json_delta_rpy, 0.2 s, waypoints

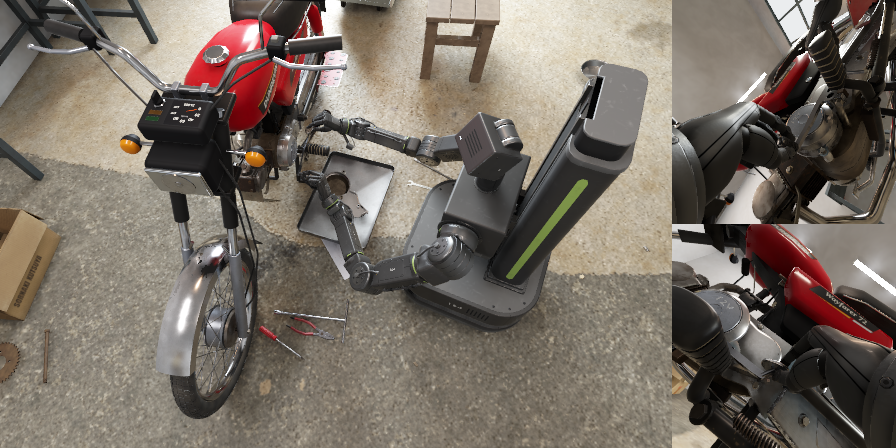R 726 -186 305, 86 45 -24, 21 13 97, 0, tips 13 33 104, 14 44 105, 5 38 53, -8 36 47, -18 36 43. L 649 14 289, 100 6 8, 2 62 -79, 0, tips 12 -33 103, 21 -50 106, 4 -40 103, -8 -36 47, -18 -35 42. Base. Camera 80 718 1551, 26 -40 -88, -90 -43 -7

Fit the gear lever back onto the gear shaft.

{"right": {"position": {"x": 1.0, "y": 0.8, "z": -1.4}, "rotation": {"roll": 0.5, "pitch": -0.7, "yaw": 0.0}, "thumb": {"thumb_x": 4.2, "thumb_y": 19.7, "thumb_z": -9.0}, "index": {"index_x": 3.9, "index_y": -17.8, "index_z": -8.9}, "middle": {"middle_x": 0.0, "middle_y": 0.0, "middle_z": -0.1}, "ring": {"ring_x": -0.1, "ring_y": 0.1, "ring_z": -0.3}, "little": {"little_x": 0.3, "little_y": 0.1, "little_z": 0.1}}, "left": {"position": {"x": 0.4, "y": 0.0, "z": -0.6}, "rotation": {"roll": 0.4, "pitch": -0.9, "yaw": 0.5}, "thumb": {"thumb_x": 2.5, "thumb_y": -15.8, "thumb_z": -6.9}, "index": {"index_x": -3.4, "index_y": 12.0, "index_z": -4.0}, "middle": {"middle_x": 0.5, "middle_y": 4.6, "middle_z": -2.6}, "ring": {"ring_x": -0.5, "ring_y": 0.5, "ring_z": 0.5}, "little": {"little_x": 0.5, "little_y": 0.7, "little_z": 0.2}}}
